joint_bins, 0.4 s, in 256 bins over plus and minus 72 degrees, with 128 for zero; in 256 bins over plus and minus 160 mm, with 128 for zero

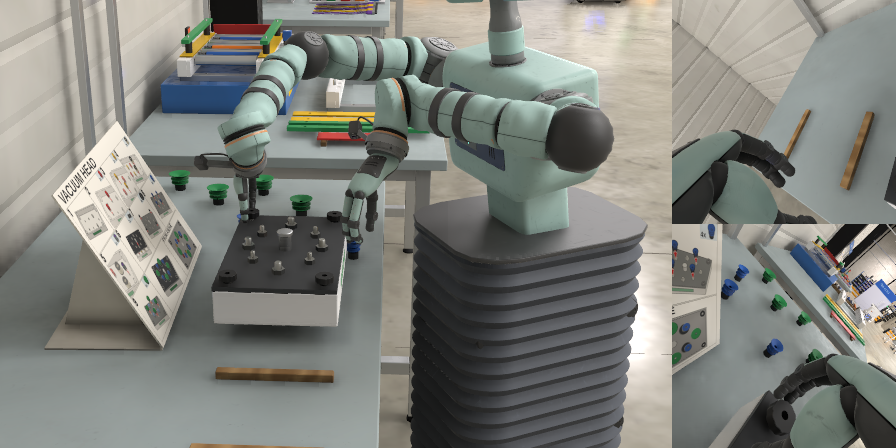R joints 111 22 -105 60 -121 136 -64, 539 -90 125, 1 0 -100, -41 -91 0, 45, tips 13 12 104, 20 67 105, 7 73 107. L joints 90 83 -66 127 110 -122 144, 472 291 218, 0 0 -100, -77 -64 0, 38, tips 13 -14 105, 20 -65 106, 5 -65 105. Torso joints 217. Base. Camera 1004 1497 750, -35 -86 -37, -93 38 0

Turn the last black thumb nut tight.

127 133 130 137 128 126 134 134 128 128 128 128 128 128 127 124 127 128 128 128 128 128 128 128 120 128 128 128 128 128 128 128 128 128 128 128 128 128
